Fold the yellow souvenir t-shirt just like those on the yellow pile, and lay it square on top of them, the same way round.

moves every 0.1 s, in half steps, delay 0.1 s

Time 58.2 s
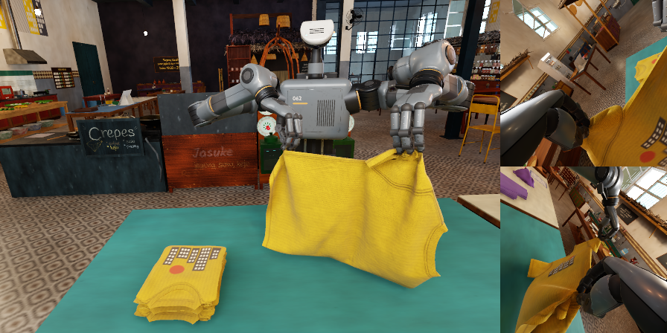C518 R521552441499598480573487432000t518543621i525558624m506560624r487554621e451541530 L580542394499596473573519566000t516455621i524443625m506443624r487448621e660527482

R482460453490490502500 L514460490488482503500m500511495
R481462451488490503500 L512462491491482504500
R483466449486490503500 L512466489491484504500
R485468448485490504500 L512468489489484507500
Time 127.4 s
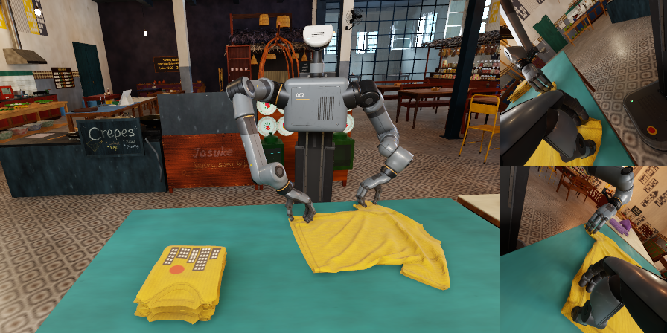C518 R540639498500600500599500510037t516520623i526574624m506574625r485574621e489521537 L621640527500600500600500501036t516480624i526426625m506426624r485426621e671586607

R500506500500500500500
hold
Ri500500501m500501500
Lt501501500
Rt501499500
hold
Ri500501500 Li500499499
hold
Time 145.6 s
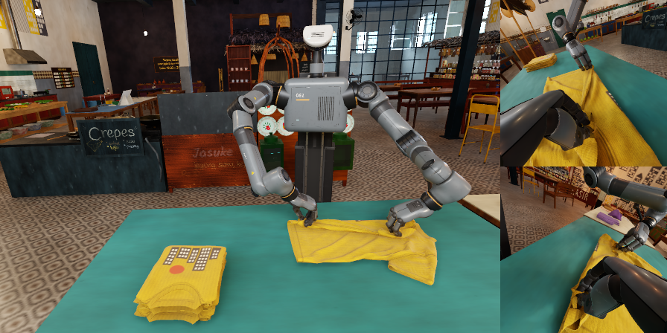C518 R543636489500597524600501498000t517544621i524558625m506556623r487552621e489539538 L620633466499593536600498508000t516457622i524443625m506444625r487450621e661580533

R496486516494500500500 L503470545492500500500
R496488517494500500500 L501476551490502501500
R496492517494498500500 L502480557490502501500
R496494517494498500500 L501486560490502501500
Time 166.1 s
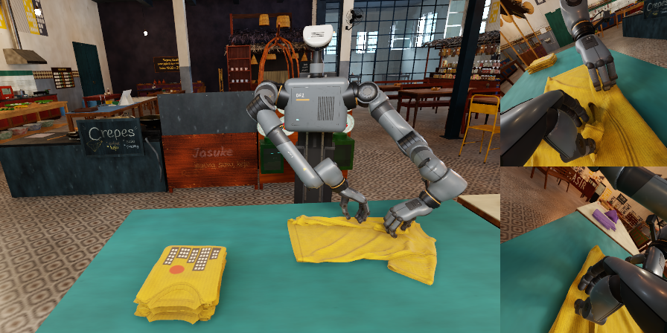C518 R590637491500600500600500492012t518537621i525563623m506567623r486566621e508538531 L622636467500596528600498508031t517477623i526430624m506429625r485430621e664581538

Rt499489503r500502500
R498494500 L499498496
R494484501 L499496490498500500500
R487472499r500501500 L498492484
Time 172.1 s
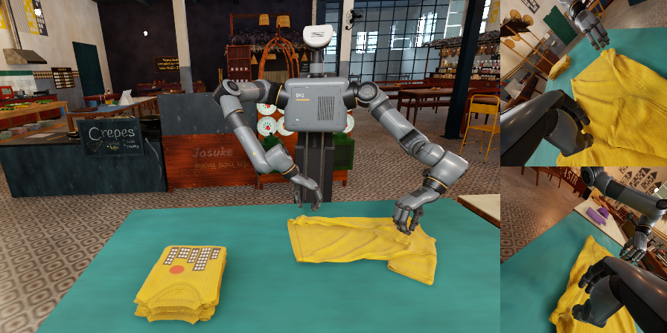C518 R547624493500600500599500483030t517524624i526571625m506570625r485571621e475524546 L619623447500600492599501510015t517469623i525437625m506438624r486437621e665579535

hold
L500500500
Rt500501500i500499500m500499500r500499500
R500500506500498500500
R500502515
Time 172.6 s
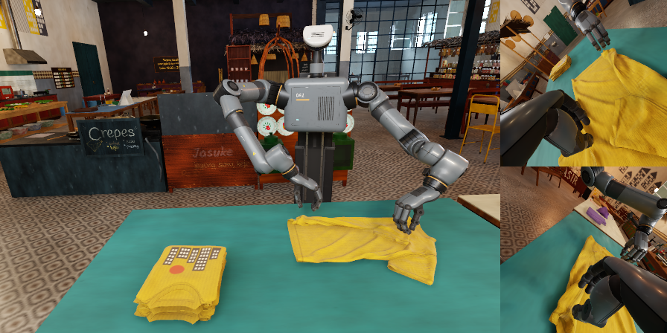C518 R547624494500600500599500484030t517524624i526570625m506570625r485570621e475524546 L619623447500600491599501510015t517469623i525437625m506438624r486437621e665579535

R500504523500496500500r500496500
R498508532500494500500t501510498i500495499m500497499r501494500
R498514540500492500500t500503500i500497500m500497500r500498500
R497520544500490502500t500503500i500496500m500495500r500495500
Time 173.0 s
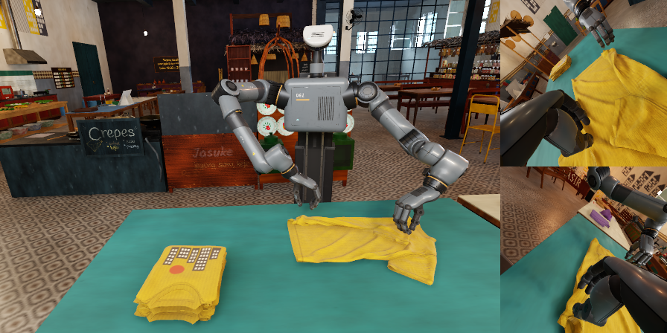C518 R547626499500600500599500487022t517529623i525567624m506568624r486566621e473524547 L619623447500600491599501510015t517469623i525437625m506438624r486437621e665579535

R497524544500490502500t500501501i500497501m500496501r500496500
R498528540500490500500i500496500m500495500r500495500
R496534534500492500500t500504500i500495500m500496500
R496538526500492500500t500505499i500496499m500497499
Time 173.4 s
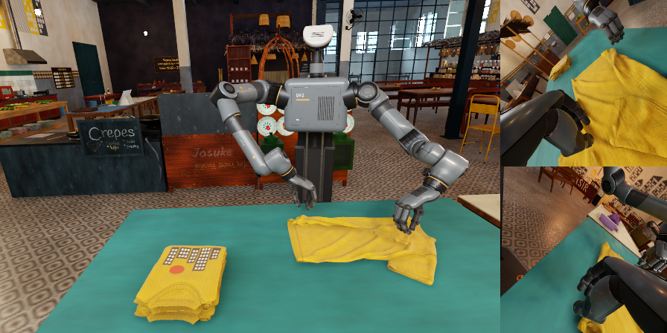C518 R546631508500600500600500495016t517530624i525563625m506562625r486561621e471526549 L619623447500600491599501510015t517469623i525437625m506438624r486437621e665579535

R499532502t501516495i499491497m500495498
R497522472500498500500t500503499i500498499m500499499
R496510452t501508498i500495499m500497499
R497502447t499492503i500505502m500502501
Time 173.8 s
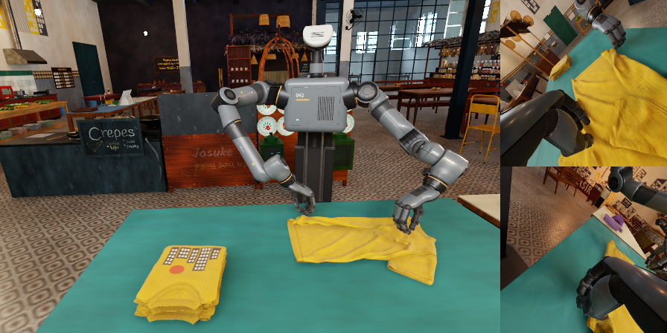C518 R545637506500600500600500498001t517540621i524557623m506559623r486561621e472532548 L618623447500600491599501510015t517469623i525437625m506438624r486437621e665579535

R497498449t500501500i500500501m500499500r500495500
R495496450t499493502i500504501m500502501r500499500
R495496448r500501500
R494498446
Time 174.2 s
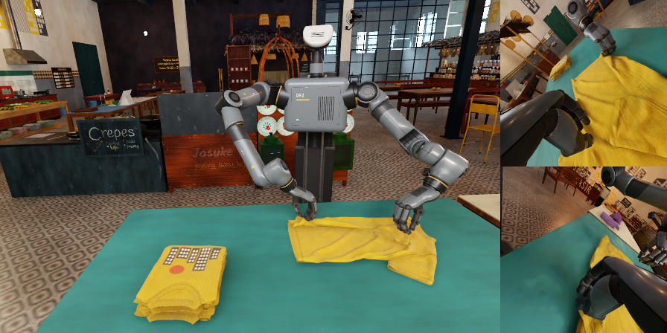C518 R544637495500600500600500498006t517536623i525559624m506559624r486558621e476535545 L619623447500600491599501510015t517469623i525437625m506438624r486437621e665579535

R494500446
R494500446
R495500450
R494500454t500499500m500501500r500501500
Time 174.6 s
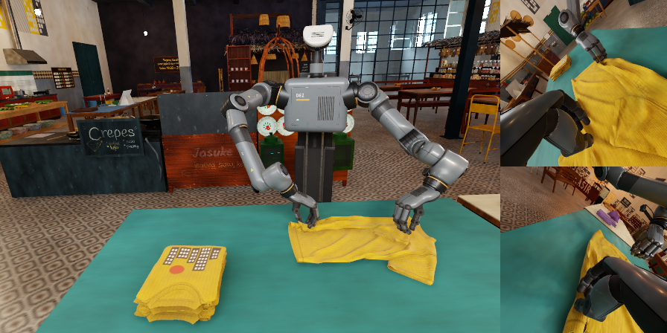C518 R543637483500600500600500498010t517533624i525561624m506560624r486561621e482538541 L619623447500600491599501510015t517469623i525437625m506438624r486437621e665579535

R493496458498500500500
R493488465494502500500
R496476470494504500500t500499500i500501500m500501500r500501500
R495462472492506500500
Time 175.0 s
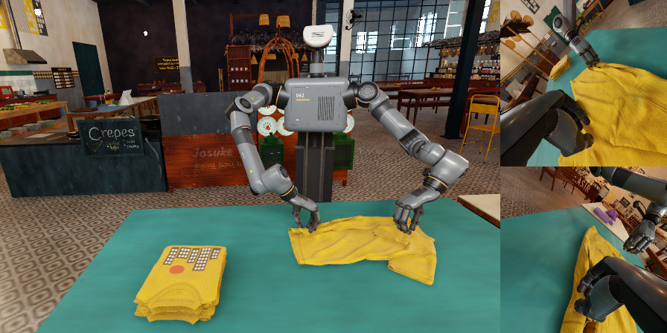C518 R542635474500600498600500497011t516533623i525561624m506561624r486561621e486541539 L619623447500600491599501510015t517469623i525437625m506438624r486437621e665579535

R496454476492504500500t500498500i500502500m500501500r500501500
R497454482494504500500t500499500i500501500
R499462488496504499500t500499500i500501500m500501500r500501500
R500470492496502499500
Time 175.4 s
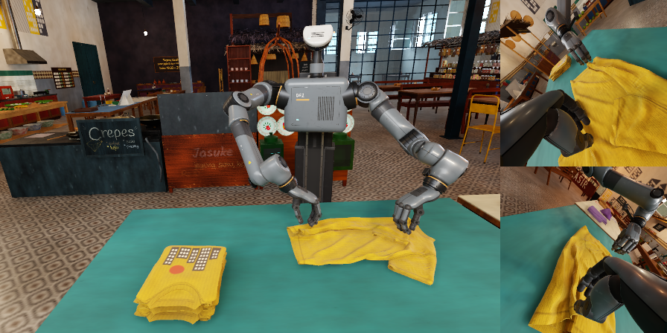C518 R541626469500600493600499493014t516531623i525562624m506562624r486562621e485536539 L619623447500600491599501510015t517469623i525437625m506438624r486437621e665579535

R499482496
hold
hold
hold
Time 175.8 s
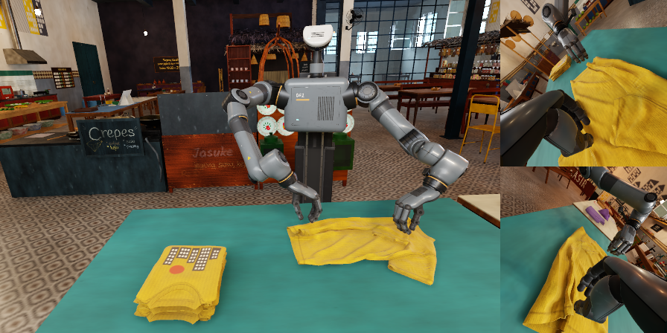C518 R541623468500600491600499493015t516531623i525563624m506563624r486563621e484533540 L619623447500600491599501510015t517469623i525437625m506438624r486437621e665579535

Re498508500
R502500500e492526508
Re488542511
Re489544513
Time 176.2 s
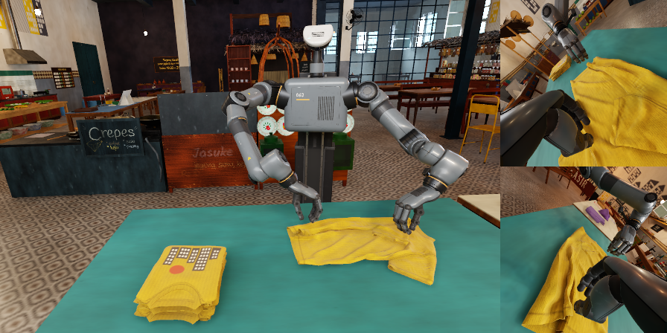C518 R541623468500600491600499493015t516531623i525563624m506563624r486563621e483536540 L619623447500600491599501510015t517469623i525437625m506438624r486437621e665579535

R500498500e490546517
Re493542514
Re497544513
Re502550514
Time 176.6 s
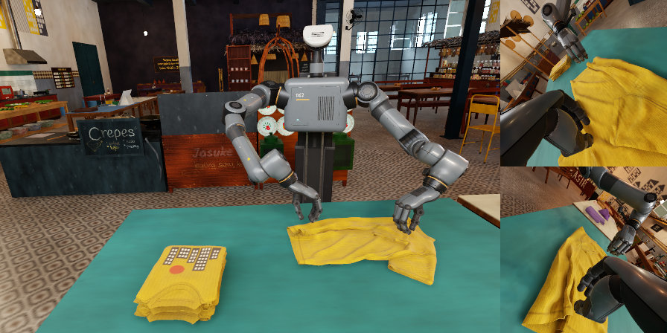C518 R541623468500600492600499493015t516531623i525563624m506563624r486563621e481545543 L618623447500600491599501510015t517469623i525437625m506438624r486437621e665579535

Re504548515
R500498500e506544515
R500498498e512546514
R500500498498500500500e514546513
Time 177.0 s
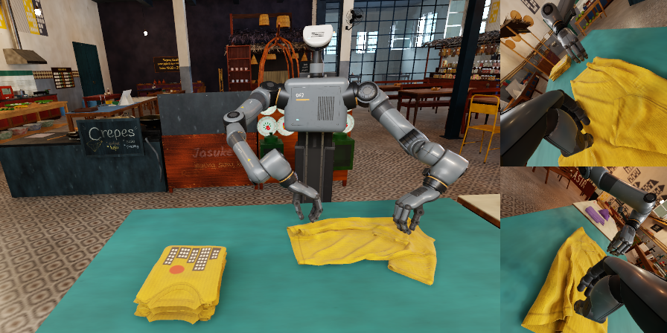C518 R541622469500600492600499493015t516531623i525563624m506563624r486563621e482555547 L619623447500600491599501510015t517469623i525437625m506438624r486437621e665579535

Re516546514
R500498500e520544513
Re524544512
Re528542511
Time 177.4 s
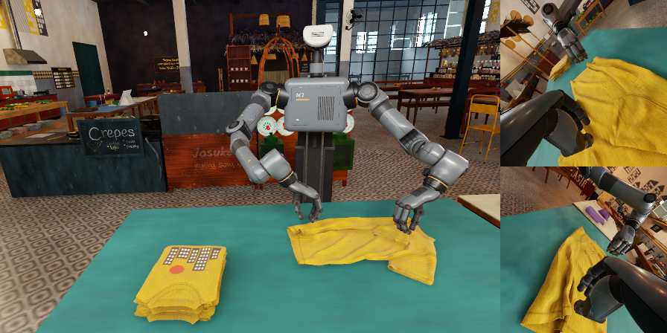C518 R541623468500600491600499493015t516531623i525563624m506563624r486563621e485566550 L619623447500600491599501510015t517469623i525437625m506438624r486437621e665579535

R500498500e532540512
R500498498e529532509
Re516516504
R500500500
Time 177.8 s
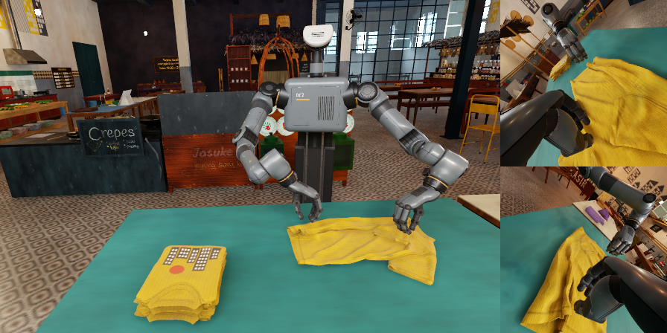C518 R541623468500600491600499493015t516531623i525563624m506563624r486563621e491574552 L619623447500600491599501510015t517469623i525437625m506438624r486437621e665579535

hold
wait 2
R499498502 L499500502 B501500501
R497500505500502500500 L497500505 B502500503
R496500509 L498500507500502500500 B504500505
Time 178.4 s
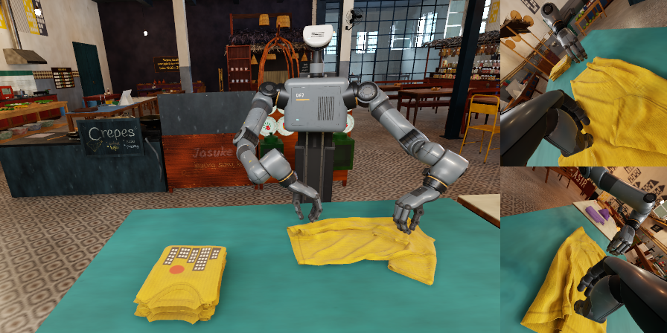C518 R541622469500600491600499493015t516531623i525563624m506563624r486563621e492575552 L618623447500600491599501510015t517469623i525437625m506438624r486437621e665579535

R497500513 L496500509 B506500507
R496500517500502500500 L495500512 B508500509
R493502522 L491500515500502500500 B510500510
R490500525500502500500 L488500517500504500500 B511500512
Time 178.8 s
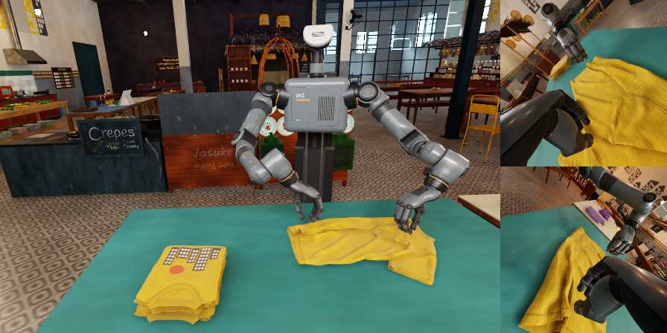C518 R542623468500600491600500494015t516531623i525563624m506563624r486563621e490576551 L620623447500600491599501511015t517469623i525437625m506437624r486437621e666580536

R486500528500504500500 L484500520 B512500513
R485500532502504500500 L482500520502504500500 B513500514
R483500534502506500500 L480500521500506500500 B514500515
R481500536500506500500 L476500521500506500500 B515500516
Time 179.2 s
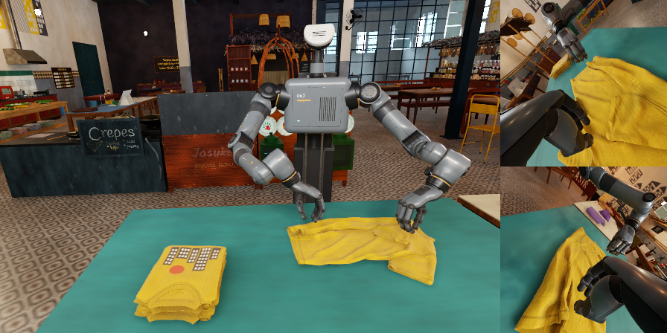C518 R543622468500600491600500495015t516531623i525563624m506563624r486563621e486579548 L622623448501600491599501512015t517469623i525437625m506437624r486437621e669581536

R478500537500506500500 L474500523500506500500 B516500517
R476500539500506500500 L473500523500506500500 B516500517
R476502538500506498500 L473500522500506500500 B516500517
R475500538502506498500 L471500522500506500500 B516500516
